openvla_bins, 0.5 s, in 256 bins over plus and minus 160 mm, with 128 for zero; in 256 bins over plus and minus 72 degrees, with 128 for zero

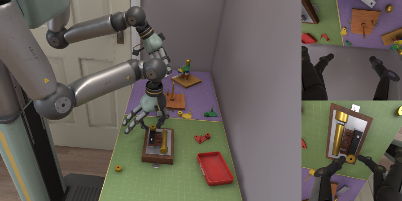R 6 94 902, -3 83 56, -96 13 -24, 29, tips 0 -24 145, 23 102 129, 0 23 147, -23 102 129. L 70 -152 1018, 54 73 41, 10 -55 83, 92, tips 0 56 145, 23 -102 129, 0 -54 147, -23 -102 129. Base. Camera 666, 3 -83 -56

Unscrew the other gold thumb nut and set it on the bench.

128 129 128 128 121 123 12 128 133 127 128 124 132 128 119 125 128 125 131 128 128 128 128 128 128 188 128 128 128 128 128 128 128 128 128 128 128 128 128 128 128
